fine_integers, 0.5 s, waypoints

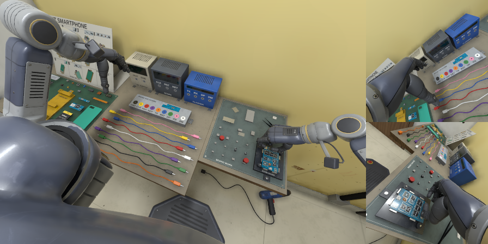R 444 -190 35, 0 4 -100, 2 100 4, 8, tips 18 31 107, 18 63 108, 6 43 74, -10 40 65, -22 40 58. L 390 392 236, 0 0 -100, -100 0 0, 96, tips 15 12 123, 21 -106 124, 4 -106 125, -13 -107 122, -28 -104 102. Base. Camera 99 27 571, 52 21 -83, 37 -93 0
44391,-19032,3531,329,31406,552,759,1778,3078,10651,1818,6343,10759,598,4332,7375,-986,4007,6490,-2195,4014,5814,38998,39194,23584,22203,-22194,-14,9600,1503,1199,12308,2110,-10566,12423,399,-10620,12530,-1255,-10690,12154,-2815,-10437,10222,0,0,0

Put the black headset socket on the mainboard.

40849,-8149,3037,826,31380,570,792,1778,3010,10665,1813,6332,10748,597,4335,7419,-986,4009,6610,-2132,3908,5963,39008,39257,23557,22217,-22194,-3,9600,1503,1199,12308,2110,-10566,12423,399,-10620,12530,-1255,-10690,12154,-2815,-10437,10222,-9,0,-2
